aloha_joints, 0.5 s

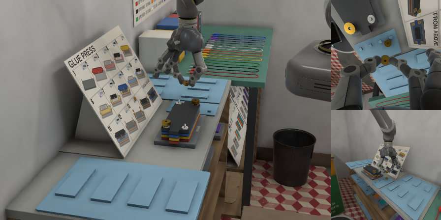R joints -17 37 -28 114 19 41 -35, 552 -54 102, 2 0 -100, 99 -12 2, 18, tips 0 -24 175, 30 104 171, 0 18 177, -30 103 172. Torso joints 853. Base. Camera -162 1225 616, 49 -78 -39, -85 -52 -1
[-0.296, 0.644, -0.489, 1.991, 0.335, 0.713, -0.604, 0.12, 0.000, -0.024, 0.175, 0.030, 0.104, 0.171, 0.000, 0.018, 0.177, -0.030, 0.103, 0.172, 0.853, 0.000, 0.000, 0.000]

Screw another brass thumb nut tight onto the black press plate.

[-0.206, 0.577, -0.320, 2.010, 0.137, 0.697, -1.176, 0.02, 0.000, -0.011, 0.171, 0.030, 0.096, 0.176, 0.000, -0.002, 0.169, -0.030, 0.095, 0.176, 0.853, 0.000, 0.000, 0.000]
